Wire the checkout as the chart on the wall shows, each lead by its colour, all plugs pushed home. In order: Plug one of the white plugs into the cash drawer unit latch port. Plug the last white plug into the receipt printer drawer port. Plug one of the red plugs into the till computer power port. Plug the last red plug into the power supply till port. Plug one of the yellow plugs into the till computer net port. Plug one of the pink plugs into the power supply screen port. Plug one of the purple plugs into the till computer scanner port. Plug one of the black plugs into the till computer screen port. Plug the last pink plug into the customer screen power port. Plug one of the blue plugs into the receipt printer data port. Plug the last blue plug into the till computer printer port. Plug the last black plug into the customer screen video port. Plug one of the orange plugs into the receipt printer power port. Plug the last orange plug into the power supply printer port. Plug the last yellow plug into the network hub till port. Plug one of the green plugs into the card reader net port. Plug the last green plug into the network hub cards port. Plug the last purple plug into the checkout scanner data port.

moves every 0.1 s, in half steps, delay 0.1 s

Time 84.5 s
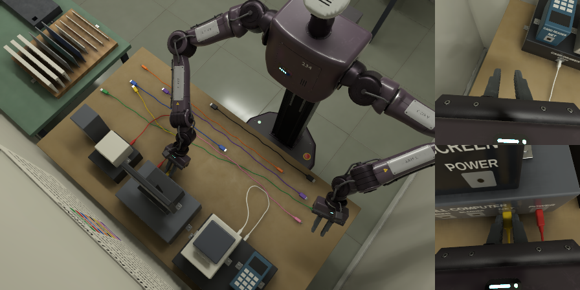C570 R442869351458577452424499565015e465784456 L583822281471576442410499543023e675747337

R497496500497500500512
hold
R497496500498502501500
hold
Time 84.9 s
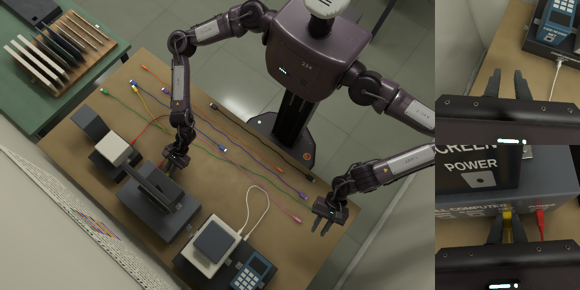C570 R442869351459577452424500565015e465784456 L583822281471576442410499543023e675747337

R500498500498500501500
hold
R508488512
R520466525
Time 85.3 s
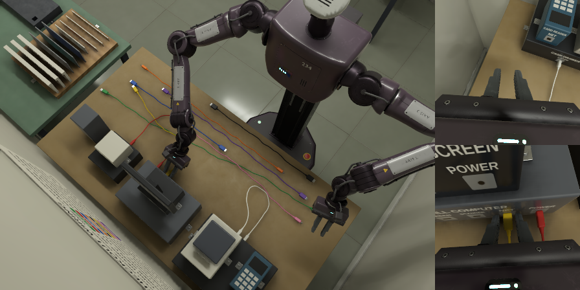C570 R442869350458577452424500566027e465784456 L583822281471576442410499543023e675747337

R531448545500508500500
R541444565500526500500
R541456574500542500500
R531478569500552500500
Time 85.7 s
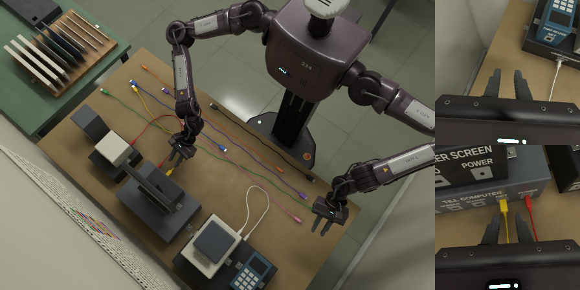C570 R450858362452577457434500575027e464781465 L583822281471576442410499544023e675746337

R521492551500546500500e511530488
R510498523500524500500e498500473
Re486474469
Re482464468
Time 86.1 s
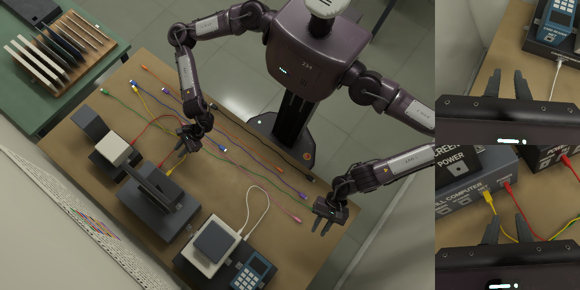C570 R453856370443576470455500589027e465784464 L583822281471576442410499543023e675747337

Re482462468
Re485460468
Re487458467
R500500503e490456464
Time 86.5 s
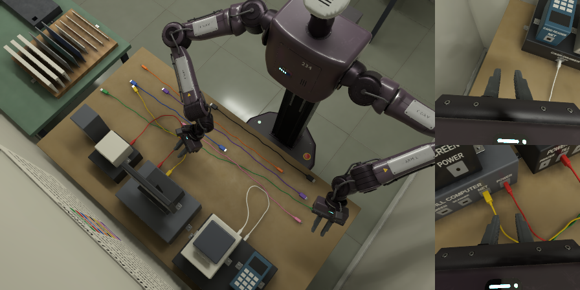C570 R453856370443576471455500589027e461775458 L583822281471576442410499543023e675747337

R500500503500500500500e491454463
Re494456463
Re497456460
Re501452456
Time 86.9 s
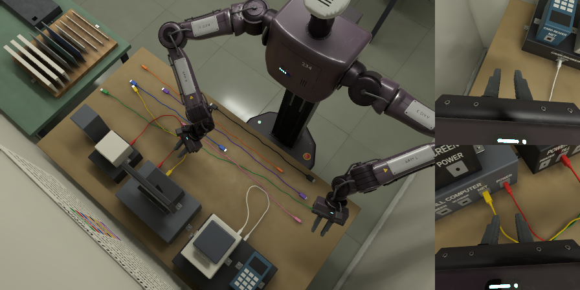C570 R453857370442576471455500589027e459765450 L583823281471576442410499543023e675747337

R501498502e504452454
R505500514500514500496e507476454
R512502538500538500500e511518455
R518504554500554500500e516538449
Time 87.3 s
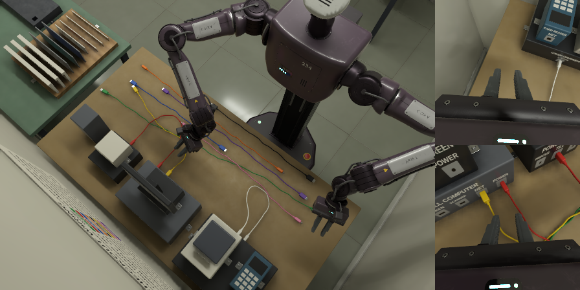C570 R454857372440576475462500593027e460756441 L583822281471576442410499543023e675747337

R522506558500558500500e526530435
R523506557501558502500e531496417
R525506558501558502500e540466406
R523504560501560502500e542458415
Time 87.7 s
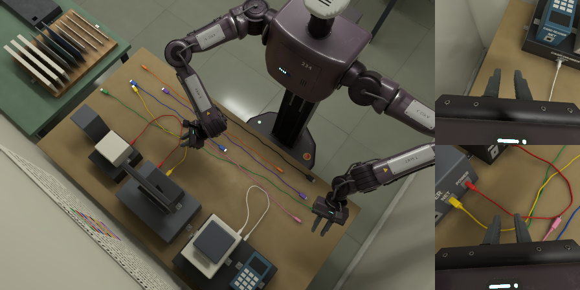C570 R458858385436576502504501600023e465760428 L583822281471576442410499543023e675747337

R524504561501562502500e537466433
R526504560500560500500e531482454
R526506560502558499500e520492472
R524506551502552499500e512496484
